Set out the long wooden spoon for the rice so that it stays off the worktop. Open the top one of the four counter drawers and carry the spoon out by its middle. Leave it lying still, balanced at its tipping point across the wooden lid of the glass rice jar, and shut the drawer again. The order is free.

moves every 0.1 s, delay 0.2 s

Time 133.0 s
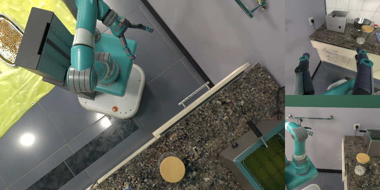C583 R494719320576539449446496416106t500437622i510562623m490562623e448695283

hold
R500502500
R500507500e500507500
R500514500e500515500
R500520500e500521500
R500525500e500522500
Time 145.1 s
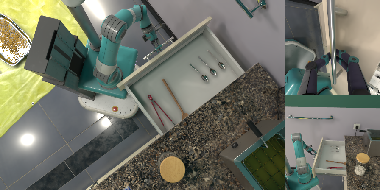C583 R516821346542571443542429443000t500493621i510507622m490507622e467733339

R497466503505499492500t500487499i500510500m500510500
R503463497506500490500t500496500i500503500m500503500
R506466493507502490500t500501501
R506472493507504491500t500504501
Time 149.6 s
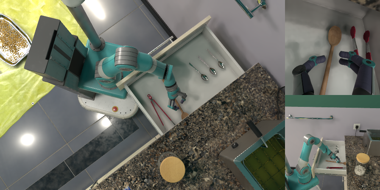C583 R544821268537565434429474434028t500478608i510521609m490521609e480732309

R501500500
hold
R500500500
R499501501
R499503501
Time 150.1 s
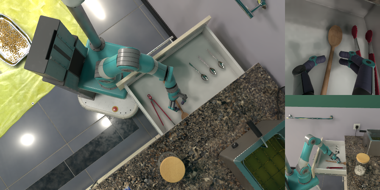C583 R544822268538566435429475434028t500478608i510521609m490521609e482733308

R499504501
R498503501500501500500
R499504501
R499505500500500500500
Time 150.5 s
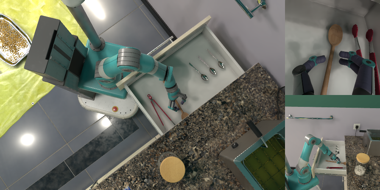C583 R544823268538566435429475434028t500478608i510521609m490521609e482733308

R500505500
R500505500
R500505500
R500505500
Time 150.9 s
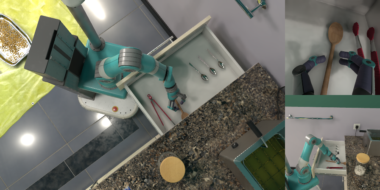C583 R544825268537566435429475434028t500478608i510521609m490521609e484734308

R500505500
R500505500
R500506500
R500500499
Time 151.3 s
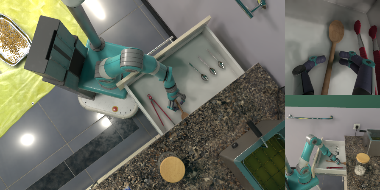C583 R544827268538566435429475434028t500478608i510521609m490521609e485735308

hold
hold
hold
R500500500
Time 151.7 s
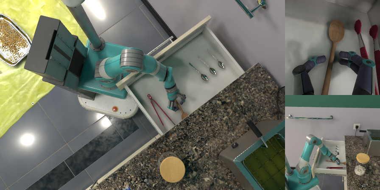C583 R544827268538566435429476434028t500479608i510521609m490521609e485735308

hold
Rt500504500i500495500m500495500
hold
Ri500495500m500495500
Rt500503500i500495500m500495500
Rt500503500i500495500m500495500
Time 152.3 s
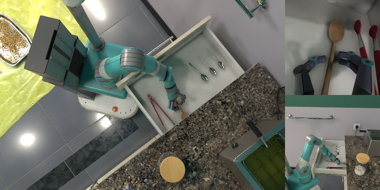C583 R544827268538566435429475434022t500481608i510518609m490518609e485735308

Rt500503500i500495500m500495500
Rt500503500i500495500m500495500
Rt500504500i500495500m500495500
Rt500504500i500495500m500495500
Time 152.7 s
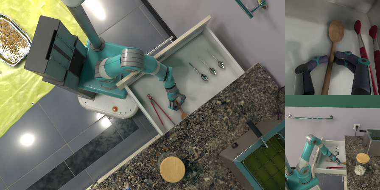C583 R544827268538566435429475434014t500484608i510512609m490512609e485735308

Rt500504500i500495500m500495500
Rt500499500i500495500m500499500
Rt500506496i500496497m500495496
Rt500513490i500492493m500489492
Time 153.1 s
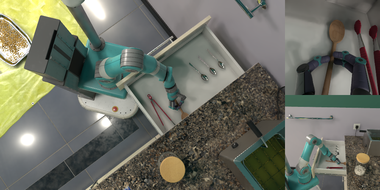C583 R544827268538566435429475434005t500488609i510507609m490508610e485735308

Rt500518486i500488490m500485489
Rt500516488i500492494
Rt500513491i500496499m500484490
Rt500509495i500500502m500486493
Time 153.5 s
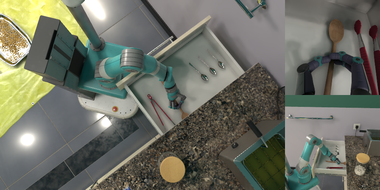C583 R544827268538566435429475434000t500490608i510499604m490509610e485735308

Rt500507496i500501502m500487494
Rm500487493
R499497501t500508495
R497492503500499499500t500510494i500499500m500487493
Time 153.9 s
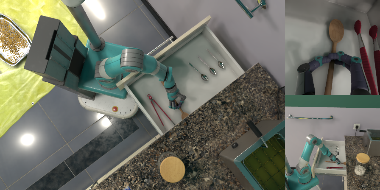C583 R544827268538566435429475434000t500490608i510498605m490509610e485735308

R495485506501496499500
R492480509501493499500
R489480512502489501500
R488485514503486502500
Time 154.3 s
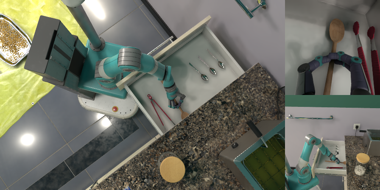C583 R543823269540566436430476433000t500490609i510498606m490509611e482733308

R490490514505484503500
R494491513507483502500
R499488512508482499500t500511492i500498498m500485490
R503483512509482497500t500513491i500496498m500483489
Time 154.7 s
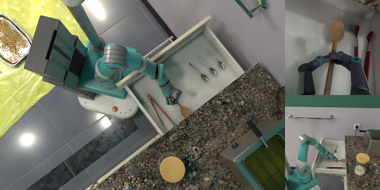C583 R539817275549569447444478420000t500490609i510498606m490509611e468728309

R503479512508482496500
R501473513506482495500
R497469512505483494500t500510493i500499499m500485491
R494465508503486494500t500509494i500500499m500486491
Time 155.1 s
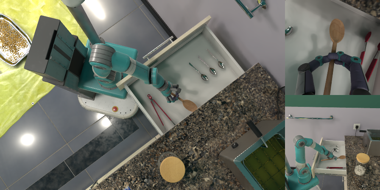C583 R539811281562572469466489407000t500490609i510497605m490509611e456726309

R492460500500490494500t500511493i500499499m500484490
R490454490497494494500t500513491i500497498m500483489
R490450482496497494500t500514490i500495497m500482488
R491449477495500495500t500516488i500494496m500480486
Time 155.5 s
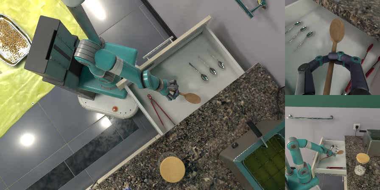C583 R537796284573567485485495401000t500490609i510498606m490509611e443726313

R492450473495503496500t500517486i500493495m500479485
R491451470495505497500t500518485m500478484
R491454467496507499500t500519485i500493495m500477484
R491457463497510501500m500477483
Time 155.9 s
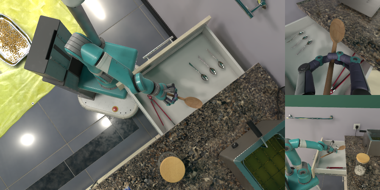C583 R533775275578560482486489402000t500490609i510496605m490509611e435727320

R491460460498511502500
R491462458498512502500
R493463456498513502500
R497464455498513501500
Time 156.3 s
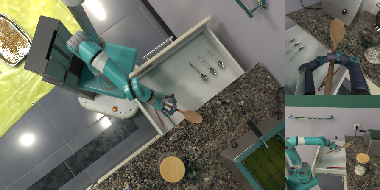C583 R529757260574560470474485405000t500491609i510495605m490510611e438727321

R501466454497512501500
R503467452496512500500
R503471450496512500500
R501476449496513500500
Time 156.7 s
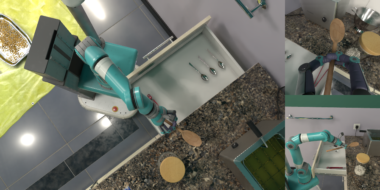C583 R527742241566561456458482411000t500491609i510495605m490510611e447725313

R499485446496513501500
R498496446497513502500
R497507450499511503500
R498517460501509504500i500494495m500476482
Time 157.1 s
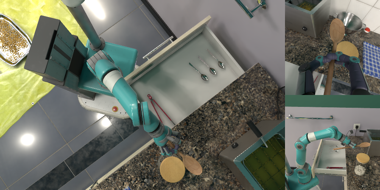C583 R527733220557559443444477421000t500491609i510495605m490510611e458727299

R499521473502506504500
R500519486503504504500t500518486i500494496
R500513494t500515490i500497498m500479485
R500507499501500501500t500511493i500499500m500481488
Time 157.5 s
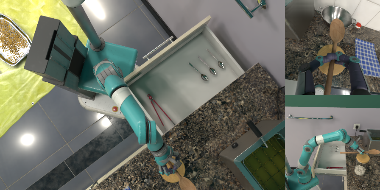C583 R526738203546563437435475428000t500491609i510495604m490510611e465731287

R500502500t500510494i500501500m500483489
hold
hold
hold
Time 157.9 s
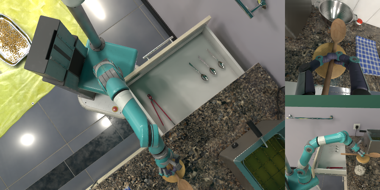C583 R525742202543565438435475428000t500490610i510495605m490509611e466732286

R500502500
R501503500
R501503500
R501504500
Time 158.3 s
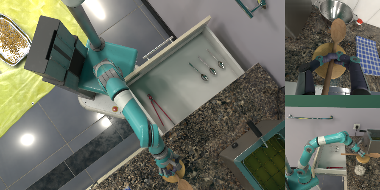C583 R525743201543565438435475428000t500490610i510496605m490509611e466732286

R500505500
R500506500
R500505500
R500505500
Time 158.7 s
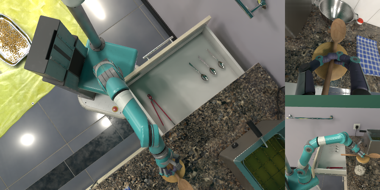C583 R526744201543565438435475428000t500490610i510496605m490509611e466731287

R500505500
R500506500
R500507500t500511492i500499499m500483488
R500500500t500513491i500497498m500481487
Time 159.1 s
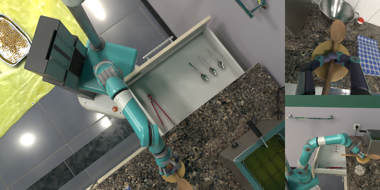C583 R526746201543565438435475428000t500490610i510496605m490509611e465731287

Rt500514490
hold
hold
hold
